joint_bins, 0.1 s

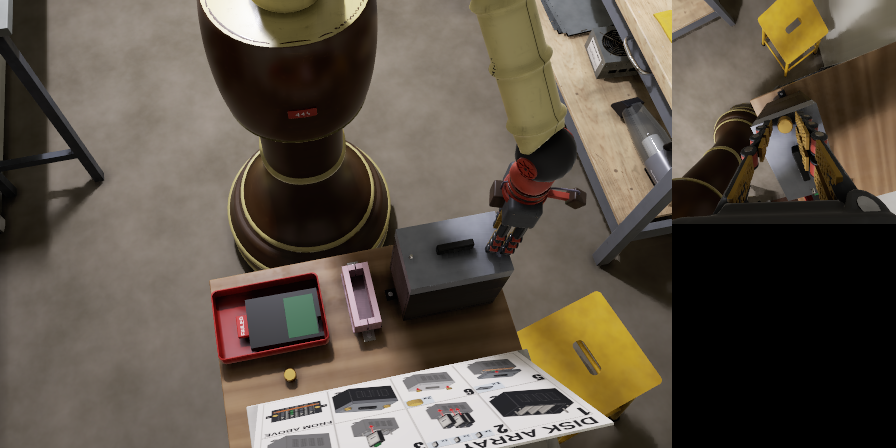R joints -31 29 34 80 0 37 138, 556 319 219, 0 -1 -100, 96 -28 0, 38. Torso joints 363. Base. Camera 978 -26 1260, -42 5 -90, 15 99 -2

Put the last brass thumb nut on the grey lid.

130 125 127 129 128 130 122 79 128 128 128 128
